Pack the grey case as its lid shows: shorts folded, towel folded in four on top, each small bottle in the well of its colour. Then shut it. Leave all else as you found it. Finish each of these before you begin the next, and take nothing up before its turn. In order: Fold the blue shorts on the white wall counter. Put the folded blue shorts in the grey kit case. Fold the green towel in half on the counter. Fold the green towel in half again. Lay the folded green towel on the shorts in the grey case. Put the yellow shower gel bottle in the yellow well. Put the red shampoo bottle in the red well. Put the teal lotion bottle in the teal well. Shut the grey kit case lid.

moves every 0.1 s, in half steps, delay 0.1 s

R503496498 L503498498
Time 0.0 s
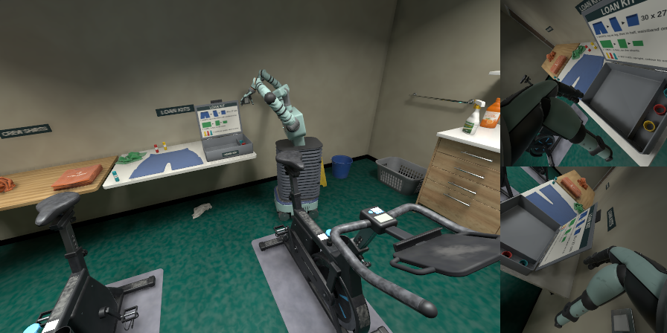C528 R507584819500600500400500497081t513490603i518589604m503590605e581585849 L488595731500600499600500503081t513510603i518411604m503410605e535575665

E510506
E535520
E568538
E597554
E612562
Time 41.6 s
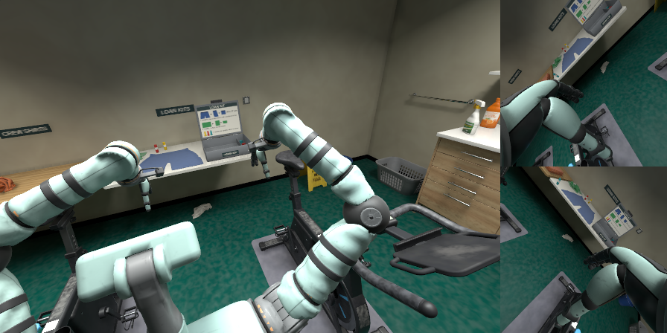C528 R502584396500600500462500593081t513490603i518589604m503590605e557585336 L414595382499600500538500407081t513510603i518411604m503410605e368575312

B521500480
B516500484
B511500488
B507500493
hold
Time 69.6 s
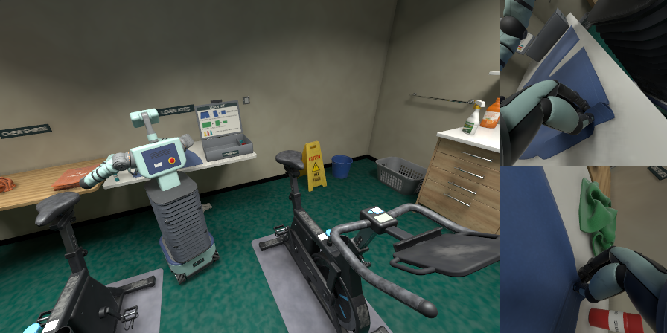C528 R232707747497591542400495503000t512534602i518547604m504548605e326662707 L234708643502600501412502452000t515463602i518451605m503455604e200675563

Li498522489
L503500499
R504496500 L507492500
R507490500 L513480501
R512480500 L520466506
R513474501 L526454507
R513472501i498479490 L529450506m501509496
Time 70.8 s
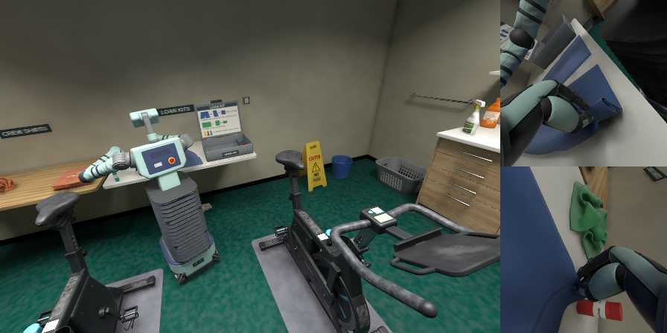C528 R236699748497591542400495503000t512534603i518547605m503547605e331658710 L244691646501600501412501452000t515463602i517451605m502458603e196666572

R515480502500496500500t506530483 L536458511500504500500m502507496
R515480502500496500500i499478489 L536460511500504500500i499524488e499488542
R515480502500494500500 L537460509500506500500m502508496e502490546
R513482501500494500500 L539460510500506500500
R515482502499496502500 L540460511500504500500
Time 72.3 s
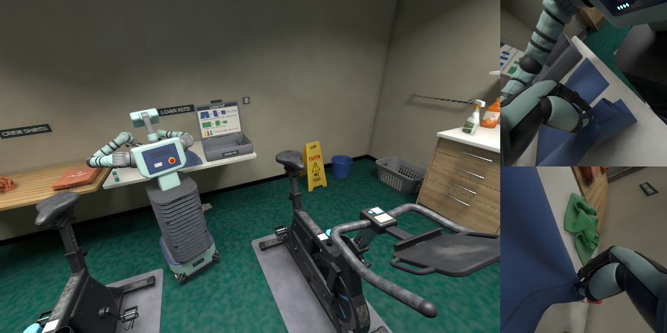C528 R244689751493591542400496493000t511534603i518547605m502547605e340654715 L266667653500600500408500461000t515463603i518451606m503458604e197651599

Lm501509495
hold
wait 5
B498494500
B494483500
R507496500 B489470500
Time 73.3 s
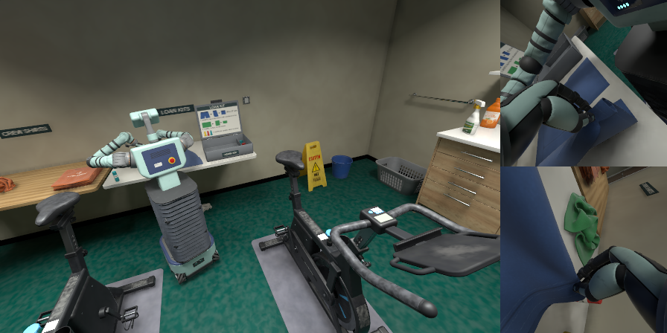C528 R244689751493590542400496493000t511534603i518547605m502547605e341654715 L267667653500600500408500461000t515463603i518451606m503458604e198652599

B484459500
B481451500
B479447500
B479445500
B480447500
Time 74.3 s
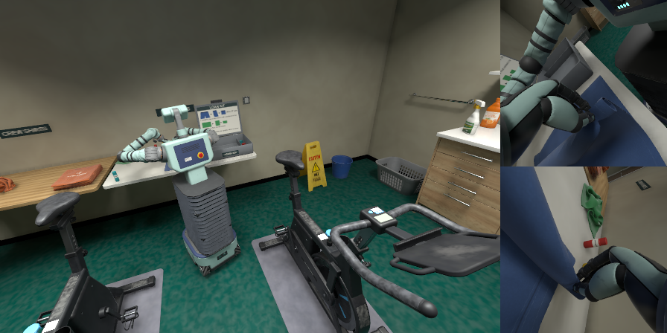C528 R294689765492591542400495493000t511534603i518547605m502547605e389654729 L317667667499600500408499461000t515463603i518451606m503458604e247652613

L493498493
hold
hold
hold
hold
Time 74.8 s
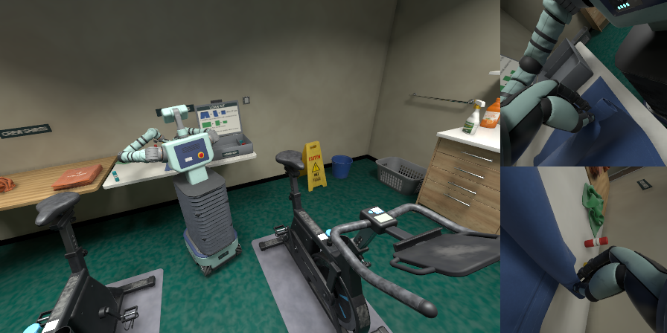C528 R294689765493591542400496493000t511534603i518547605m502547605e391654729 L317667667500600500408500461000t515463603i518451606m503458604e248652613

hold
hold
hold
hold
hold
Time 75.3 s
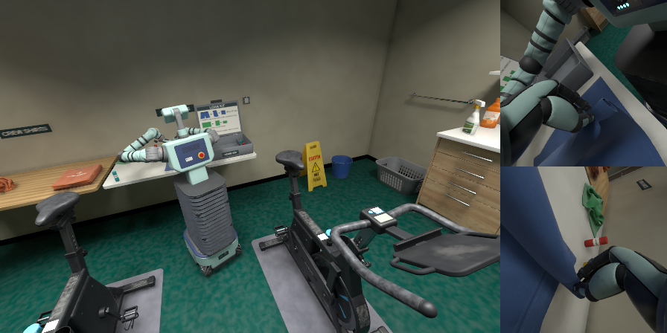C528 R295689765493591542400496493000t511534603i518547605m502547605e391654729 L317667667500600500408500461000t515463603i518451606m503458604e248652613

R506498499 L512502500
R507502500 L521508504500502500500
R511504502500498500500 L530514509
R512504503 L539518513501502498500
R515506502 L544518513502504497500
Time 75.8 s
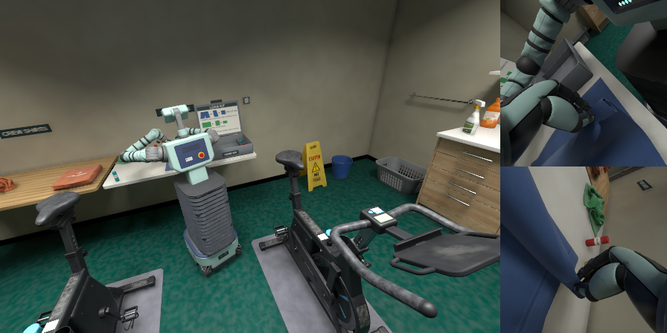C528 R296690765493591542400496492000t511534603i518547605m502547605e392655729 L322670669500600500407500462000t515463603i518451606m503458604e250653617

R515506502500498500500 L545518512
R512504503 L543518511501502498500
R512506503 L542518512501504498500
R513506501500498500500 L542520512
R513506501 L540520511501502498500
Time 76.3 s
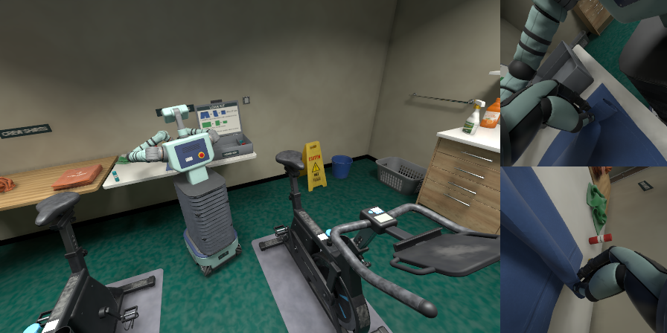C528 R299693767492591542400496491000t511534603i518547605m502547605e395656730 L334676673502600500406502465000t515463603i518451606m503458604e256658626

R513506501 L539522510501504498500e527534524
R512506503502498501500 L539524510503504499500
R512508503 L539524510504502498500
R512508503 L537526509502502497500
R512508500500498500500 L535528508501504498500
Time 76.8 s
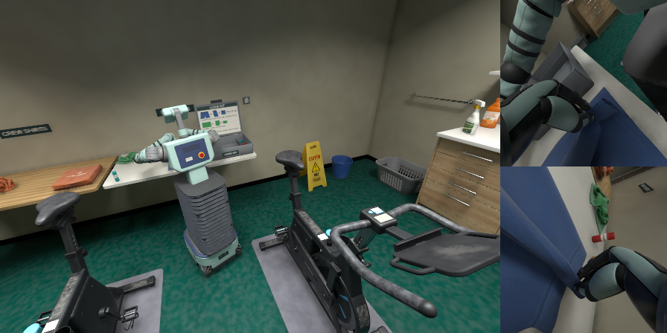C528 R303696768491590542401495489000t512534603i518547605m502547605e398658730 L345684676504600501405504468000t515463603i518451606m503458604e263665633

R512510500 L532528509501504498500
R512510503500498500500 L531532508502504497500
R511508502502498501500 L531532508
R511510502 L532532509502502497500
R512510503501498498500 L532534509502504497500
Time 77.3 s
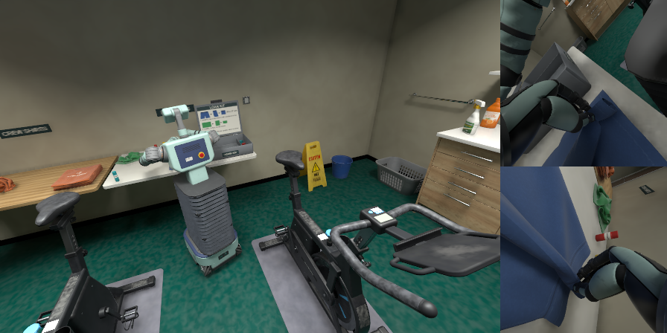C528 R306699769490590542401495488000t512534603i518547605m502547605e401660730 L354693679506600502404506471000t516463603i518451606m503459604e270673636

R511510502 L531534508
R511510502502498501500 L529532507501502498500e531534500
R509508501 L525524506501502498500
R506504499 L517516503501502498500
L510506499
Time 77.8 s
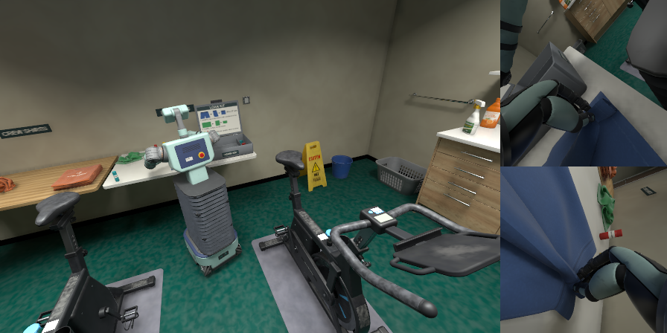C528 R308703770489590543401495486000t512534603i518547605m502547605e403662730 L362702682508600502404508474000t516463603i518451606m503459604e278682637

hold
R502496497
hold
Rm502488494
R499496497
L499498497
L498498496
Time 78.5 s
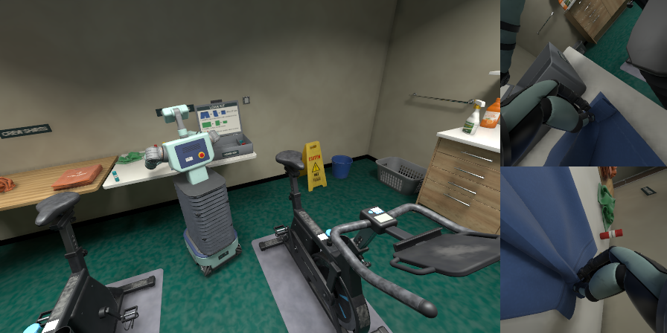C528 R309703771489590543401495486000t512534603i518547605m503547606e404662730 L363703682508600502404508474000t516463603i518451606m503459604e279682638

hold
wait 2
Rt504526487i499483491m501492495 Lt501477488i498520491m501504497
Rt502502499i500503500m500509500 L501496498t498501500i499500499m500486502
R499494497t501472503i501527502m500529501 L501494498t497531504i499475501m500466503
R501492498t501462501i501531501m500533500 Lt497541502i499468500m500465502
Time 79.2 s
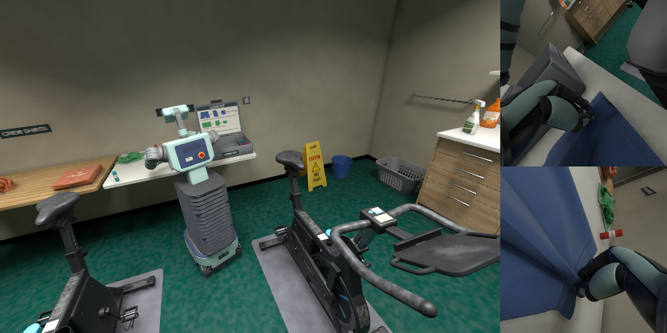C528 R308703770489590543401495486002t511534603i517548605m503549605e404662730 L362703682508600502404508474000t516463603i519450606m504455604e279683637

Rt501464499i500530498m500525499 L499494497t498537499i500471498m500476499
R500494496t500482498i500515498m500512498 Lt499519498i500486498m500487498
R500494496i500506499 L499494497
R499494497
R499494497
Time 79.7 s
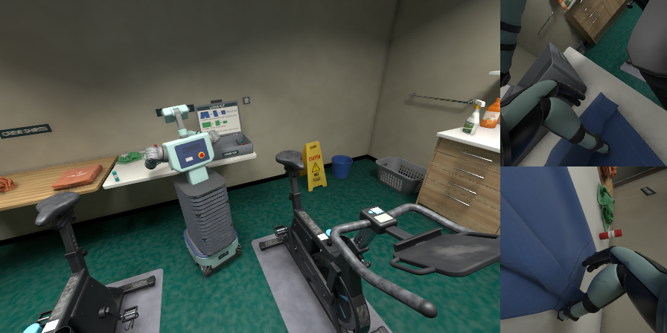C528 R309702770489590543401495486075t513496604i518583605m503583605e404662730 L362702682508600502404508474075t512505605i518416606m503418605e279682638

R500494496 L499496497
R502494497 L499494497
R501494498
L501496498
hold
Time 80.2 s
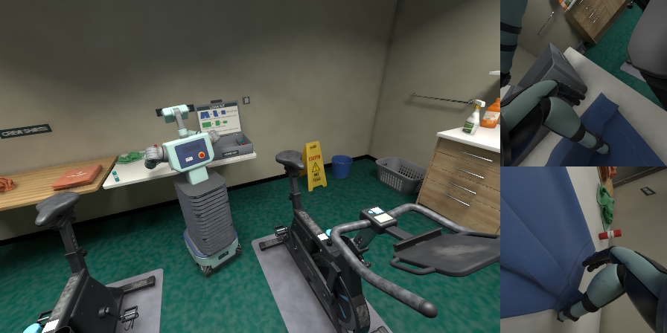C528 R308702771489590543401495486075t512495604i518583605m503583605e404662730 L362701682508600502404508474076t512505605i518416606m503417605e279682638

hold
R502484494 L494484498
R503472492 L489472502
R503464488 L481462507
R502458485 L475456510
R503464488498502499500 L467460507499496502500
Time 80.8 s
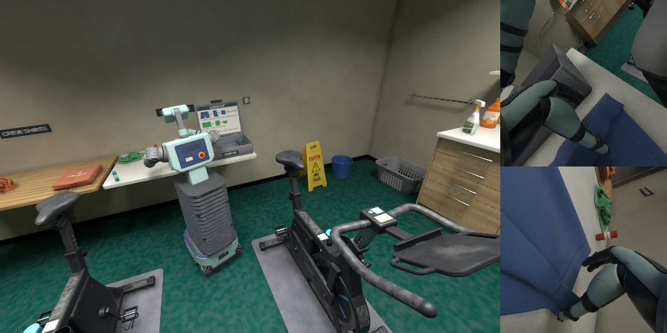C528 R309697769489590543401495486075t512495604i518583605m503583605e405659731 L360696683508600502404508474076t512505605i518416606m503417605e277678639

R502476489497504498500 L461470506498490503500
R500484488496506495500 L454478506500488504500
R501486491496506495500 L449482506500488504500
R501486491497506498500 L446484504498488503500e471488479
R502488489497506498500 L442484501497488505500e472488477
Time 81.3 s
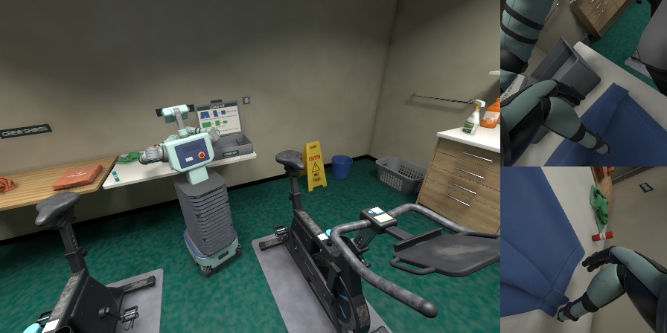C528 R309691767493591541401497490075t512495604i518583606m503583605e405656731 L348689686505600502406505466076t512505605i518416606m503417605e269670637

R502488489497506498500 L441486503498488506500
R503488492498506496500 L443484504498488506500
R502490494498506496500 L454488502498490503500
R502492494497504498500 L469490500499494502500
L484494499
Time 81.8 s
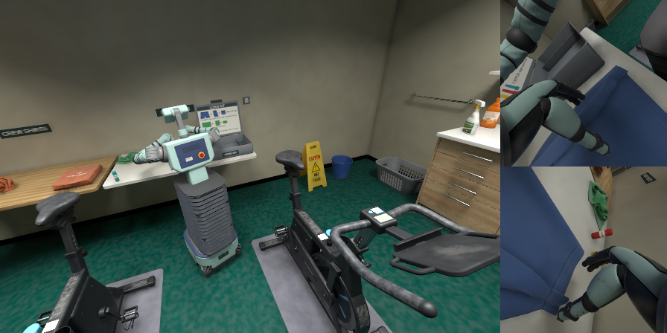C528 R310689765498592538400500496075t512495604i518583606m503583605e404654732 L333686687501600500410501456076t512505605i518416606m503417605e262666631

hold
L501496498
hold
R500496496t500498500i500502500m500503500 L499498497502498501500t500499500i500502500m500503500
R500496488499506502500t500494499i500506499m500507500 L485496498502494501500t500497500i500504500m500505500
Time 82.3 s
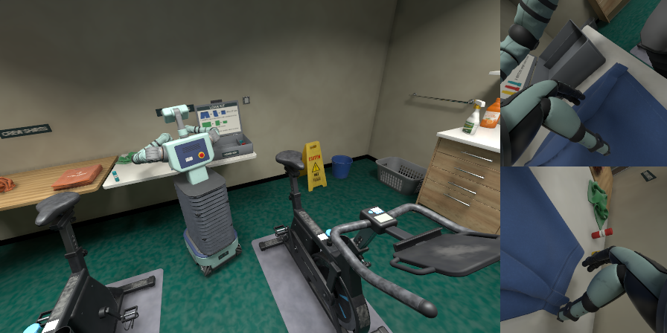C528 R310689765499593537400500497075t512495604i518583606m503583605e404653732 L331685688500600500411500455076t512505605i518416606m503417605e261665630

R499496478496514502500 L466494497500488500500t500497500i500504500
R499496468493522500500 L444494495501482498500t500497500i500503500
R499496461492528502500 L428492495501476498500t500499500i500499500
R497496456491530504500 L422492493501474498500t500495501i500503500m500503500
R499494457489530502500 L422492493503474499500t500500499i500501500m501500500
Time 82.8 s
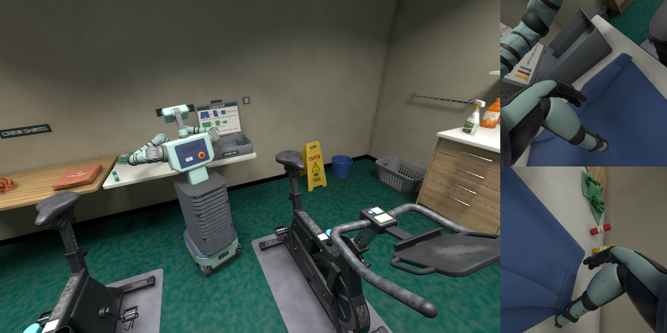C528 R310689759503594533401499513081t512490603i518588605m503590605e404653732 L319684687501600501418501443067t512501605i518421606m503422605e255664622

R499496457489530502500 L423492494503474499500t500498500i500502500m500501500e480502449
R501496458489530502500 L424492497501474498500t501489501i500507501m500504500
R502496459489530502500 L429494500501474498500t500501500i500499500m500499500
R503496462489530502500 L435494502503474499500t500503499
R506498464491530504500 L441494503503472499500i500496499
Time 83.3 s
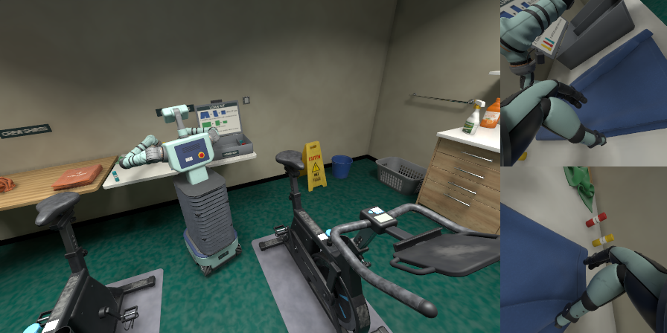C528 R310689747508597521409498541081t512489603i518588605m503590605e402652732 L297683687503600503435504424056t513494606i518426606m504425605e249663607

R511498464491530504500 L446498506502472501500
R512502465492528505500 L455498512502470501500
R512510465494528506500 L459498517503468499500
R514516466493528507500 L460500518503468499500
R513520468493526507500 L462502519502468501500
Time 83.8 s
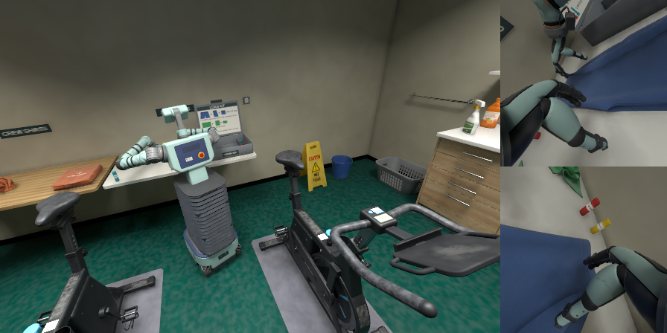C528 R312690737508599511424499565081t512489603i518588605m503590605e400652731 L282683690503600506459506409065t513500604i518422605m504422605e247662601

R513524468494526506500 L464502520502468501500
R516526467494528506500 L464502522502468501500
R516526467493528507500e490510496 L464504522502468501500
R513524468493526507500 L467502522503468499500
R509518475494522506500 L475500517503474499500
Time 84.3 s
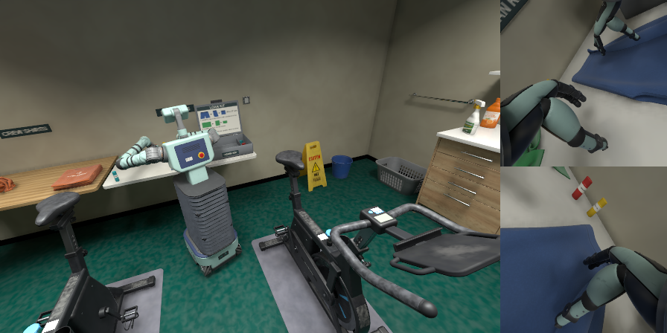C528 R315698728503600504444498583081t512489603i518588605m503590605e399655731 L271685697501600507489507401065t513500604i518422605m504422605e247662602

R507512481496516502500 L482500510502482501500
R506504490 L491498504
hold
hold
hold
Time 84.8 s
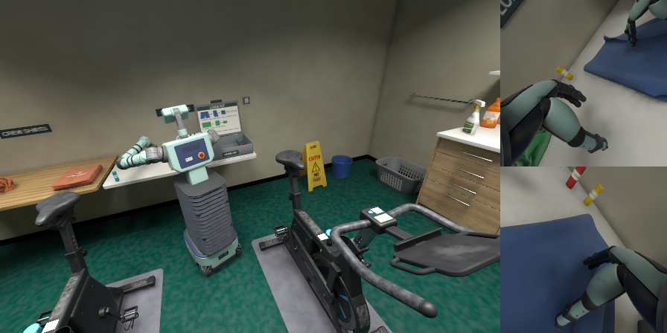C528 R317701724500600501455500589081t512489603i518588605m503590605e398657730 L267685699500600509503509400065t513500604i518422605m504422605e247662604

hold
hold
L504498500
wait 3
R501502498
R503508499
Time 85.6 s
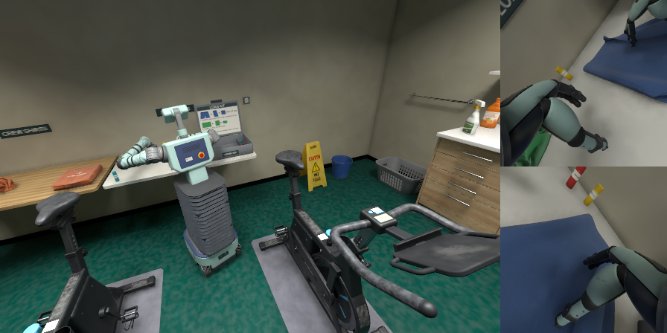C528 R317701724500600501455500589081t512489603i518588605m503590605e398657730 L267685700500600509503509400065t513500604i518422605m504422605e247662604

R504514498503500502500
R504518498
R506512499502500501500
R507504500502500501500
R509500501
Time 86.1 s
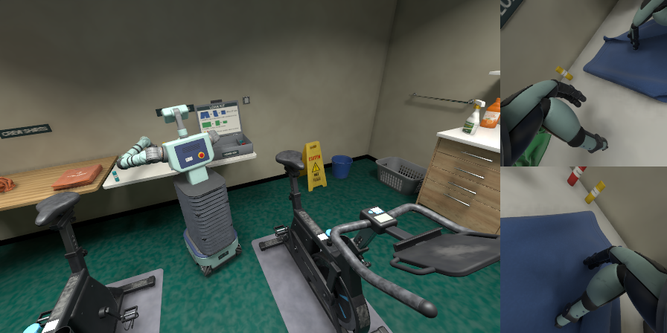C528 R317706724500600502455498589081t512489603i518588605m503590605e398660730 L267685700500600509503509400065t513500604i518422605m504422605e247662604

R511498505
R515496507
R519496507
R521496508
R522496509
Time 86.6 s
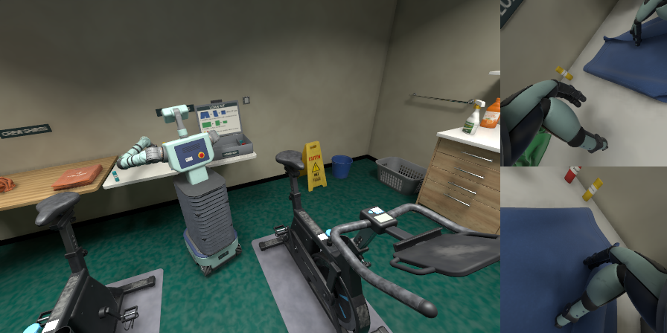C528 R321706726499600503454497589081t512489603i518588605m503590605e402660730 L267685700500600509503509400065t513500604i518422605m504422605e247662604

R524498511
R524498511
R524498511
R526496512
R524496511
